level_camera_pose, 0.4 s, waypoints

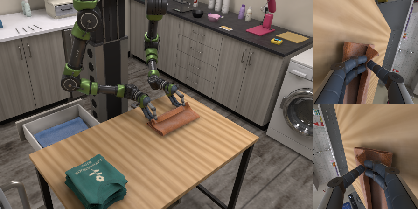R 36 982 1327, 55 55 -63, -36 84 41, 0, tips 0 -10 146, 12 4 146, -12 5 146. L 202 983 1475, 63 55 -56, 42 -84 -35, 0, tips 0 11 147, 12 -6 146, -12 -6 146. Base. Camera 1851, 3 56 83, 100 -5 0
R509746582555555437464584541000t500500500i500500500m500500500 L551746619563555444542416465000t500500500i500500500m500500500 B500500500

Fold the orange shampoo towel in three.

R508745582555555437464584541019t500484499i500521500m500521500 L550745620563555445542416465023t500516499i500480501m500480501
